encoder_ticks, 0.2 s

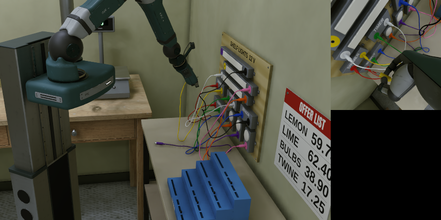R joints -64 45 106 -6 122, 322 576 271, -14 87 -47, 61 -30 -74, 0, tips 18 35 106, 19 55 108, 7 45 63. Torso joints 901. Base. Camera 879 -1002 854, -37 83 -41, 91 41 2
1323,2562,3250,1980,3439,0,18,35,106,19,55,108,7,45,63,901,0,0,2048

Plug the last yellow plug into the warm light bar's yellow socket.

1332,2545,3139,2155,3582,0,21,58,91,25,32,90,7,45,63,901,0,0,2048
